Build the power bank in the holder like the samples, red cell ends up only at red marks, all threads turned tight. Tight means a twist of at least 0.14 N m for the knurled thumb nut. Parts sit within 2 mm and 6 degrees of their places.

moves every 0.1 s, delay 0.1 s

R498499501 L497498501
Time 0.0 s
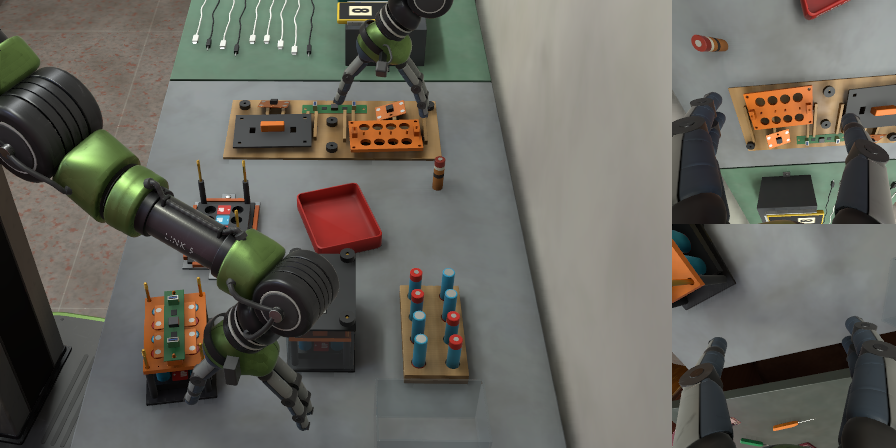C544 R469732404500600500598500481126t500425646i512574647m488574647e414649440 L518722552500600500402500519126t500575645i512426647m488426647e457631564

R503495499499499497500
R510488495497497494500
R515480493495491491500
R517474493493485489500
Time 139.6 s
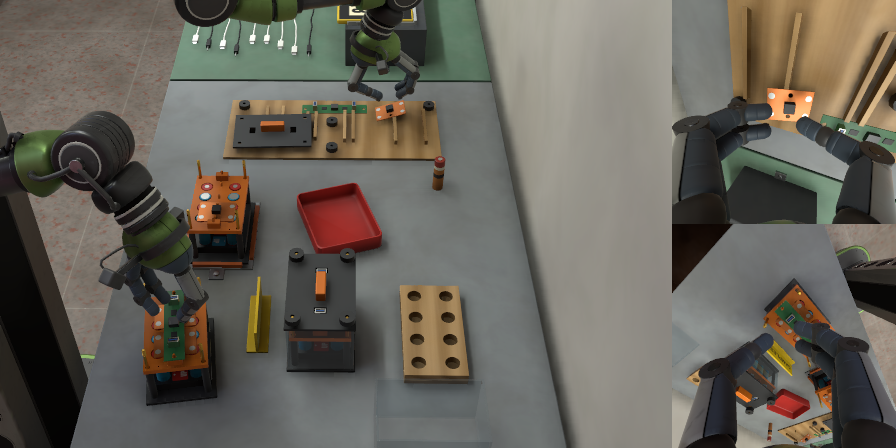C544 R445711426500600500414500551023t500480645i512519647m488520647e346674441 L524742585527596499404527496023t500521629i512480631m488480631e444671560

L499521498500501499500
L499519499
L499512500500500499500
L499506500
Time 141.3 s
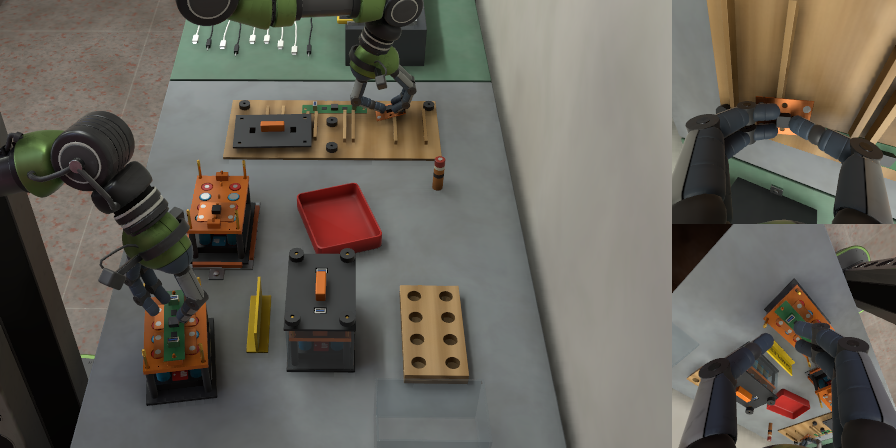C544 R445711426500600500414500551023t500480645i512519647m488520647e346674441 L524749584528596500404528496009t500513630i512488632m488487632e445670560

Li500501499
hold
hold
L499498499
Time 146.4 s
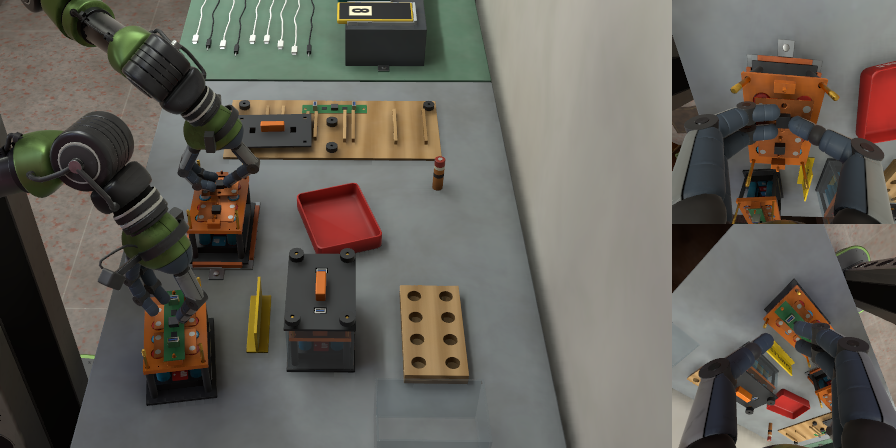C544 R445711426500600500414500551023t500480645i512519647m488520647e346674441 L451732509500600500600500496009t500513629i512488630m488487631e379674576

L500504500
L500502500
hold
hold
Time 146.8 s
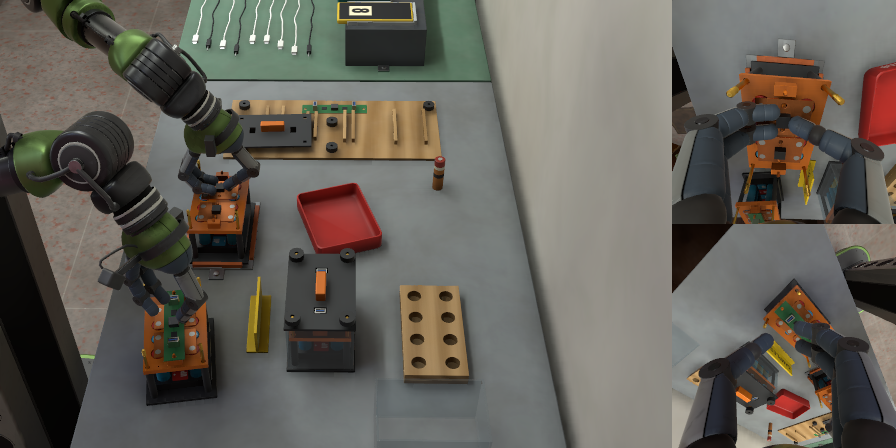C544 R445711426500600500414500551023t500480645i512519647m488520647e346674441 L451734509500600500600500496009t500513629i512488630m488487631e379674576

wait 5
Lt500499500i500501500m500501500
Lt500501500i500501500m500501500
Lt500502500i500498500m500498500
Lt500503500i500497500m500497500
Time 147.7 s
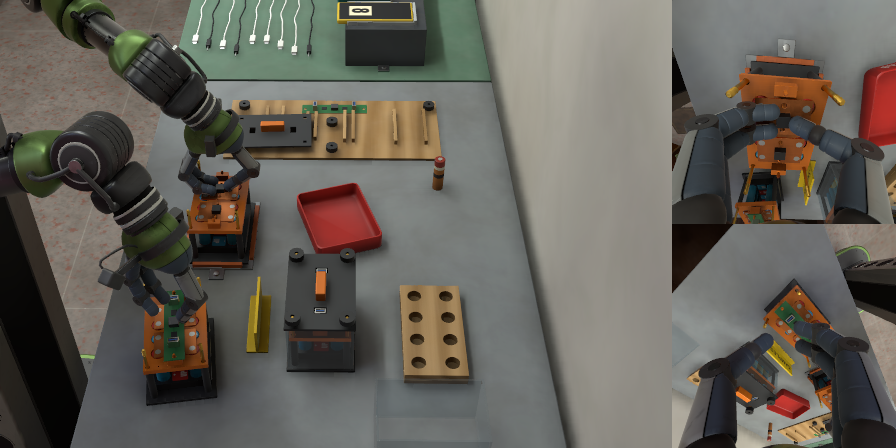C544 R445711426500600500414500551023t500480645i512519647m488520647e346674441 L451734509500600500600500496009t500514629i512487631m488487631e379674576

Lt500504500i500495500m500495500
Lt500505500i500494500m500494500
hold
Lt500503500
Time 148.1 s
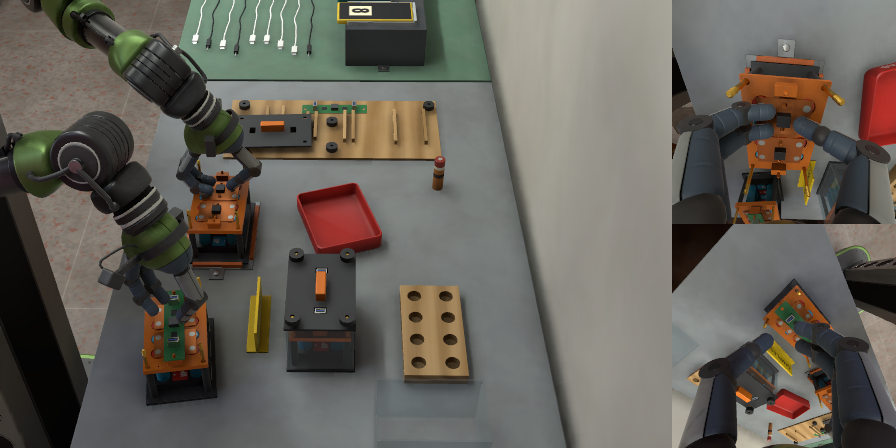C544 R445711426500600500414500551023t500480645i512519647m488520647e346674441 L451734509500600500600500496019t500519629i512482631m488482631e379674576

hold
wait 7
L500494501
L500483501500499500500
L502473505500492500500
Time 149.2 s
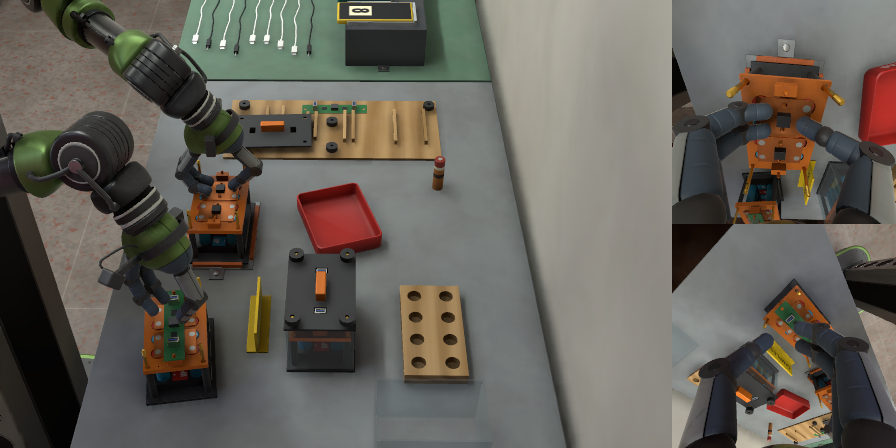C544 R445711426500600500414500551023t500480645i512519647m488520647e346674441 L451733509500600500600500496023t500521629i512481631m488480631e379674576

L506466511500481500500
L510468519500469500500
L514477525500457500500
L516488530501449500500
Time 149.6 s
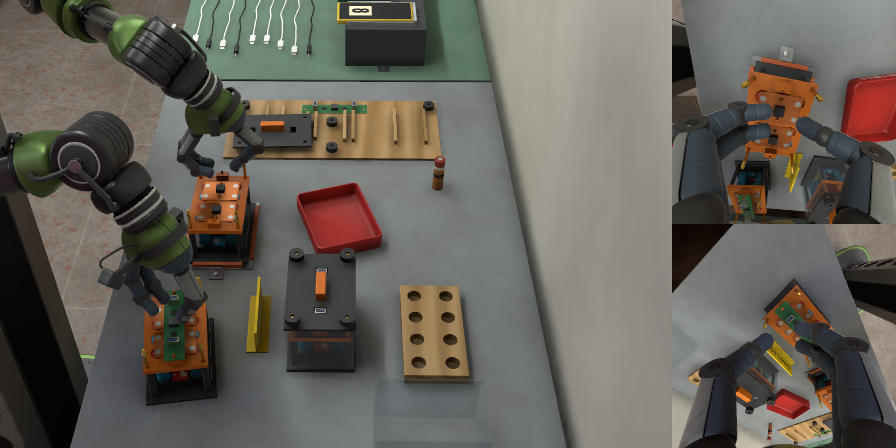C544 R445711426500600500414500551023t500480645i512519647m488520647e346674441 L453724512500600500599500512023t500521629i512481631m488480631e379674574

L518497532501445500500
L518503534501443500500
L519506534501442500500
L521507535500442499500
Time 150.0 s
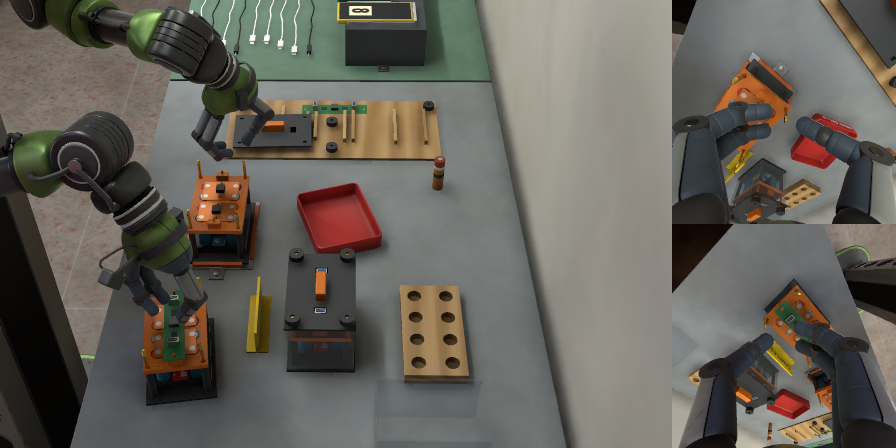C544 R445711426500600500414500551023t500480645i512519647m488520647e346674441 L458722520500600500582500558023t500521629i512481631m488480631e380677566

L525508535500442498500
L535508536498443494500
L548509537496444490500
L558510540494445485500
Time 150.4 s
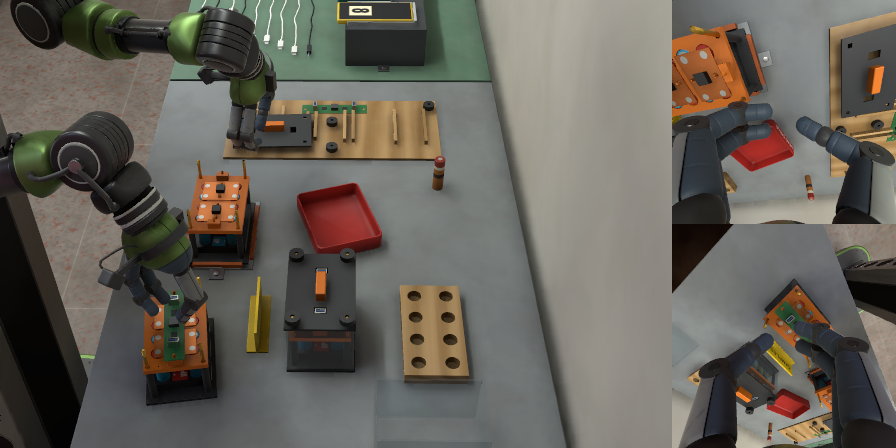C544 R445711426500600500414500551023t500480645i512519647m488520647e346674441 L466724532502600499524501597023t500521629i512480631m488480631e386679556

L562511543492445483500
L560511545490445482500
L556510546489445482500
L550509546488446483500
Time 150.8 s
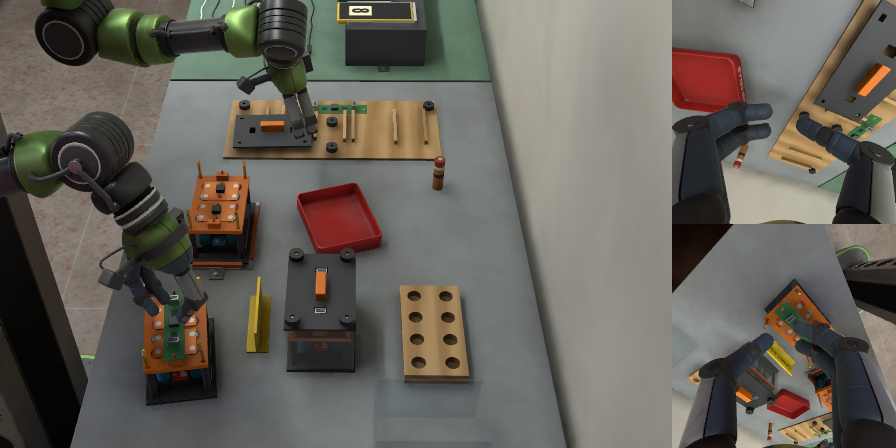C544 R445711426500600500414500551023t500480645i512519647m488520647e346674441 L486728544520598496465511593023t500521629i512480631m488480631e397681548

L545509544487446485500
L539508542485446486500
L533508540484445488500
L526508538483445490500
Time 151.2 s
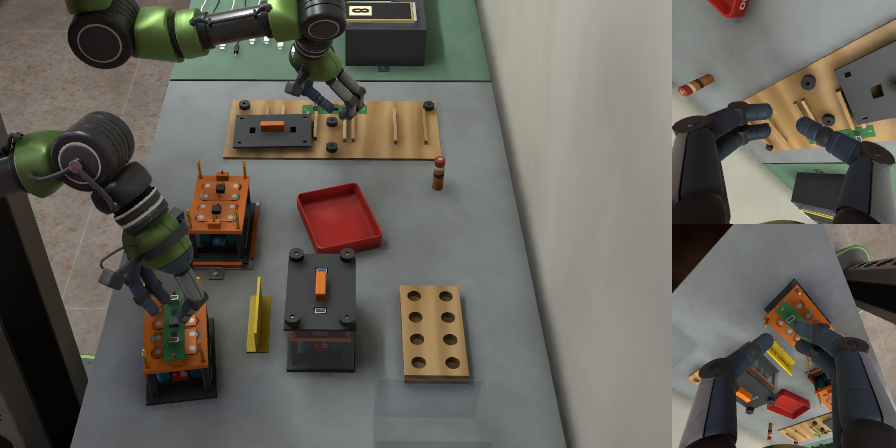C544 R445711426500600500414500551023t500480645i512519647m488520647e346674441 L502731558538593500423531556023t500521629i512480631m488480631e408681547

L520507536483445492500
L514506534482445494500
L509506533482445497500
L503506531481445500500
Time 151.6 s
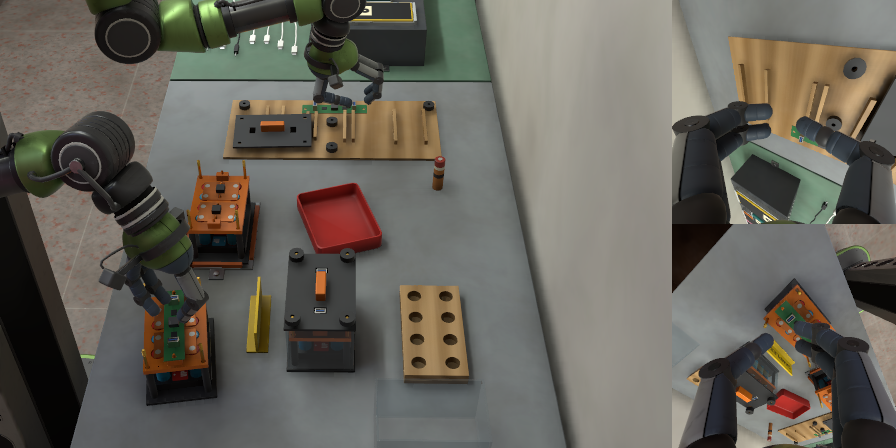C544 R445711426500600500414500551023t500480645i512519647m488520647e346674441 L510734569545589508411545497023t500521629i512480631m488480631e416680549

L498505529480445503500
L493505527480446506500
L488504526480446509500
L483504524480447512500
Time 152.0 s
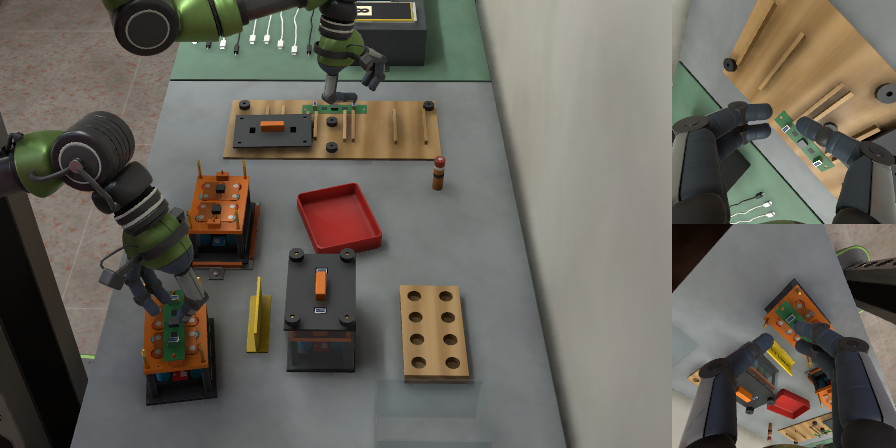C544 R445711426500600500414500551023t500480645i512519647m488520647e346674441 L511736578538592513426539445023t500521629i512480631m488480631e421679553

L478503522481449514500
L474505518483454516500
L471509514485460517500
L474515510488470516500
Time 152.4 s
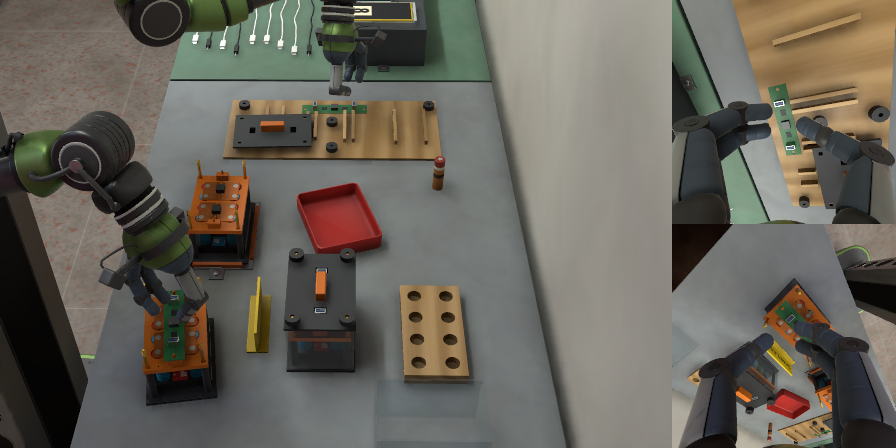C544 R445711426500600500414500551023t500480645i512519647m488520647e346674441 L504738586516598508472513405023t500521629i512480631m488480631e424678558

L482520507492480511500
L490519504496489506500
L495513502
hold
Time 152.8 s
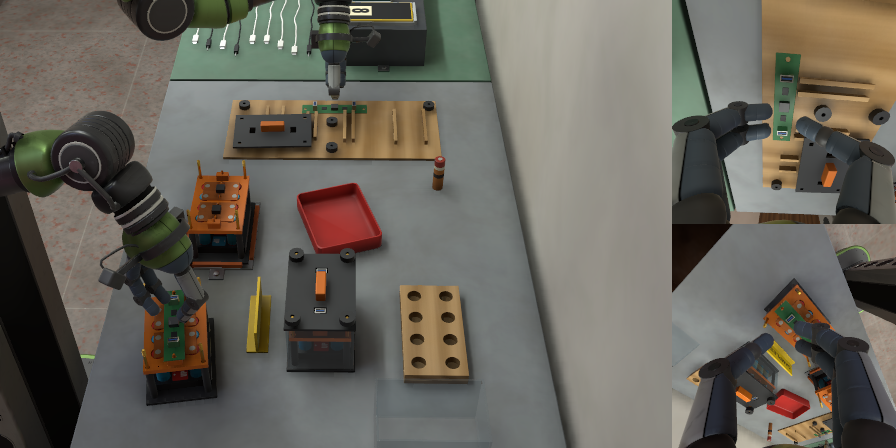C544 R445711426500600500414500551023t500480645i512519647m488520647e346674441 L498743589501600500498500400023t500521629i512480631m488480631e425678561

L498502500
hold
hold
hold
hold
